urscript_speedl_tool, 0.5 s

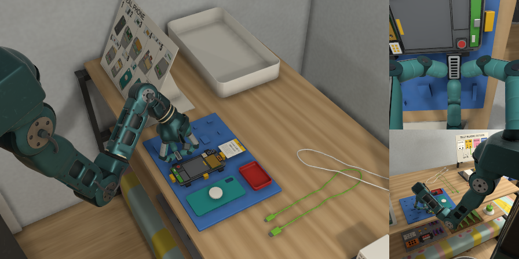R -106 997 900, 0 100 0, -100 0 9, 18, tips 0 -18 137, 16 9 138, -13 7 136. Base. Camera 1041, -4 70 71, 100 5 0

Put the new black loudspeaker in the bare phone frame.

speedl(in_tool([0.102, -0.043, 0.024, -0.01, 0.00, -0.11]), a=5)
rq_move(250)
set_thumb([0.000, 0.000, 0.000])
set_index([0.000, 0.000, 0.000])
set_middle([0.000, 0.000, 0.000])
set_base([0.000, 0.000, 0.000])
